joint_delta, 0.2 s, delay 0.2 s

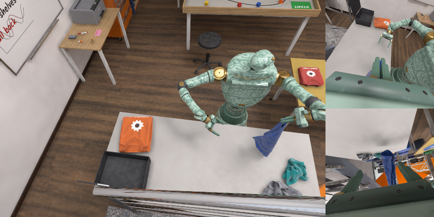R joints 72 72 -73 112 139 -48 -44, 470 -197 248, 25 83 -50, -96 29 -1, 100. L joints 109 30 -51 60 164 -125 4, 531 140 565, -2 -78 -62, -100 2 1, 3. Torso joints 341. Base. Camera 1248 -392 1766, -51 -16 -85, -16 98 -9

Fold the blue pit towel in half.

R496500485541423575543460 L488525507561447558526502 B500500500
